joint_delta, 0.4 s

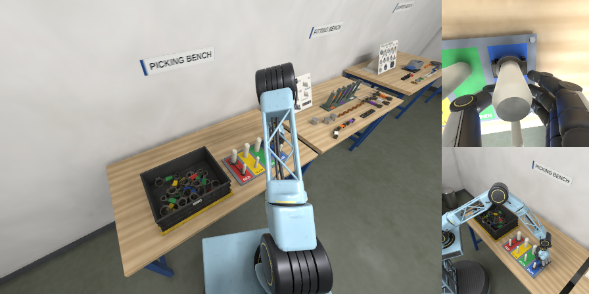R joints 5 54 -23 89 19 40 41, 752 -289 832, -2 -11 -99, 27 -96 10, 42, tips 0 -34 175, 30 32 178, 0 31 178, -30 32 178. Torso joints 519. Base. Camera 19 191 1669, 67 -10 -73, -15 -99 0

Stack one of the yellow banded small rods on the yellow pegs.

R488447482504483549507501t500500500i500500500m500500500r500500500 B500500500
